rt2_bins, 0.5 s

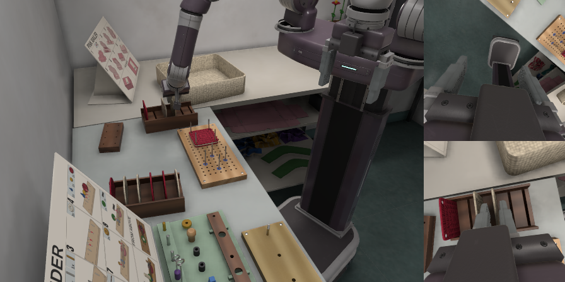R 375 -478 111, -27 -57 -77, -91 42 1, 20. L 429 197 419, 0 0 -100, 0 -100 0, 94. Base. Camera 1049 457 718, -56 -59 -58, -73 68 1

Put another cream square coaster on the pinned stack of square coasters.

0 127 126 120 128 128 128 200 128 128 128 128 128 128 0 128 128 128
